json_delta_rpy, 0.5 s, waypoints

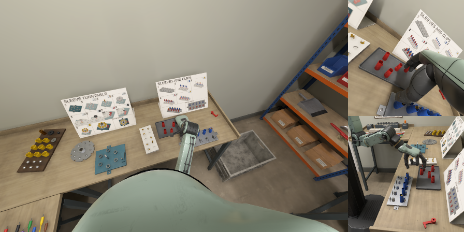R 571 -206 97, 10 -1 -99, 99 -10 10, 84, tips 19 8 149, 31 111 150, 9 111 151, -13 49 79. Base. Head -17 52. Camera 102 -22 884, 59 -18 -79, -29 -96 0

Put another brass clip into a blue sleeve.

{"arm": {"position": {"x": 38.6, "y": 75.3, "z": 6.7}, "rotation": {"roll": 1.1, "pitch": 3.5, "yaw": 0.0}, "grip": 0.40, "thumb": {"thumb_x": 0.1, "thumb_y": 19.8, "thumb_z": -0.4}, "index": {"index_x": -0.1, "index_y": -19.4, "index_z": -0.5}, "middle": {"middle_x": -0.6, "middle_y": -21.0, "middle_z": -0.5}, "ring": {"ring_x": 0.0, "ring_y": 0.0, "ring_z": 0.1}}}
